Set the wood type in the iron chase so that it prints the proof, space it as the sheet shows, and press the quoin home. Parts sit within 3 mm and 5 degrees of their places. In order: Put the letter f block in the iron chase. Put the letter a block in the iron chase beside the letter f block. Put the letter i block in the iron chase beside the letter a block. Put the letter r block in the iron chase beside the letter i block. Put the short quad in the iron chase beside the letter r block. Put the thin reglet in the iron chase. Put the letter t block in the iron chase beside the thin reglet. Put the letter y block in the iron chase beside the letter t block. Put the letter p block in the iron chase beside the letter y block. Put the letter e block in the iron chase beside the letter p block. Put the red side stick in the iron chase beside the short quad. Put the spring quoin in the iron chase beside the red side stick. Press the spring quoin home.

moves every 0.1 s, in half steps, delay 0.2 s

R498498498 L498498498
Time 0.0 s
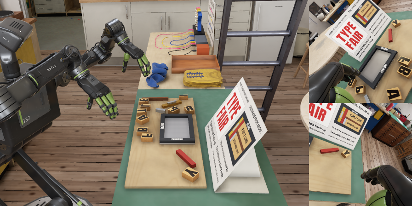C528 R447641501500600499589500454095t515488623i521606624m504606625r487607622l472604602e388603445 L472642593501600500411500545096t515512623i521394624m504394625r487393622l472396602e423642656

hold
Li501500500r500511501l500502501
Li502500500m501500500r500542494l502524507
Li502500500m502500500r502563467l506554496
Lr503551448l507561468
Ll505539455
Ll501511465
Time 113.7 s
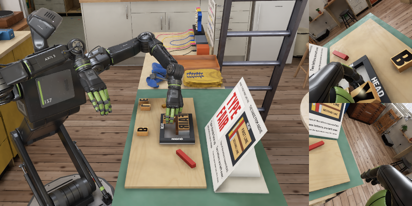C528 R444641511500600499565500424095t515488623i521606624m504606625r487607622l472604602e368603482 L511690566491600500502500600035t514479624i523429625m506428625r489457556l478458551e485627655

L500506500
L502504500
L506502499
L508500499
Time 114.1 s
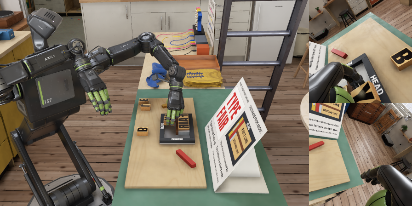C528 R444641511500600499565500424095t515488623i521606624m504606625r487607622l472604602e368603482 L512693566489599501502500600035t514479624i523429625m506428625r489457556l478458551e485627653

L506500501t503483496
L500502502501498494500
L496506502499498488500
L496510502499500486500
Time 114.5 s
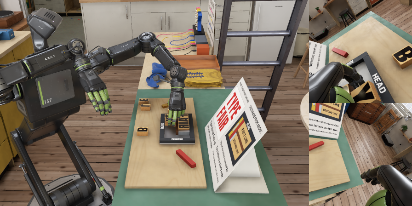C528 R444641511500600499565500424095t515488623i521606624m504606625r487607622l472604602e368603482 L514693566489599501502500600035t515479624i524429625m506428625r489457556l478458551e486626652

L496510500499500488500
L494510499501500490500
L494508499501500492500
L496504500
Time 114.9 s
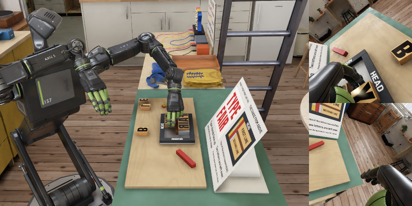C528 R444641512500600499565500424095t515488623i521606624m504606625r487607622l472604602e368603482 L513696566498600500502500600035t516479624i524429625m506429625r489457556l478458551e485627654

hold
hold
hold
hold
hold
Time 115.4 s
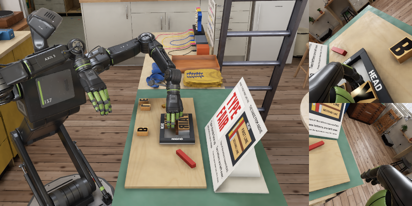C528 R444641511500600499565500424095t515488623i521606624m504606625r487607622l472604602e368603482 L513697566501600500502500600035t516479624i523429625m506429625r489457556l478458551e485628655

L496496500
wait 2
Lt500485497i499508498m500507498
Lt500494499i500503499m500503499
Lt500501500i500499500m500499500
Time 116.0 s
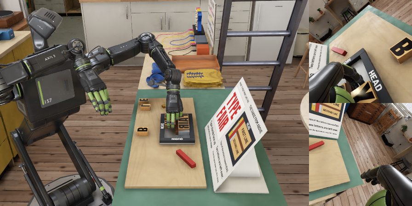C528 R444641511499600499565500424095t515488623i521606624m504606625r487607622l472604602e368603482 L513697566501600500502500600035t515479624i523429625m506429625r489457556l478458551e485628655

Lt501503500i500497500m500497500
Lt501503500i500497500m500497500
hold
hold
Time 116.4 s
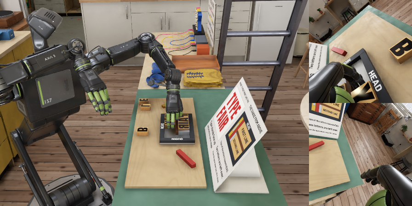C528 R444641511500600499565500424095t515488623i521606624m504606625r487607622l472604602e368603482 L513697566501600500502500600040t515481624i523427625m506426625r489457556l478458551e485628655

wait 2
L496494498516502499500t500502500
L495488493534504499500
L495486491538504499500
L494488495534504501500t500499500i500499500r500502503l500501501
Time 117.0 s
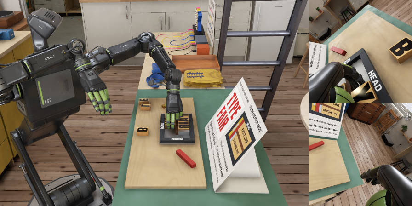C528 R444641512499600499565500424095t515488623i521606624m504606625r487607622l472604602e368603482 L513696566501600505502495600041t516481624i524425625m506425625r489457556l478458551e485625652

L495490508522502500500t500499500m500499500r500502506l501502505
L496494518r500502506l501502504
L498496524
L498498522r500500502l500500502
